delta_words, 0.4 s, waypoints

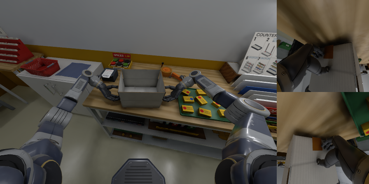R 166 483 433, -100 -2 -5, 1 92 -39, 47, tips 16 16 124, 22 79 125, 4 78 125, -13 78 122, -28 80 109. L -131 483 437, 100 -3 -8, 1 -92 39, 47, tips 17 -17 124, 20 -79 126, 4 -78 125, -12 -79 122, -27 -80 109. Base. Head 0 47. Camera 565, 0 74 67, 100 0 0

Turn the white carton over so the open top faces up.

R right 18 down 17 near 1 tipnear 10 cw 2 close 2t499500500i499498500m500500500r500500500l500500500 L left 19 down 18 tipnear 10 ccw 2 tipleft 1 close 1t498499500i501501500m500500500r500500500l500499500 B500500500
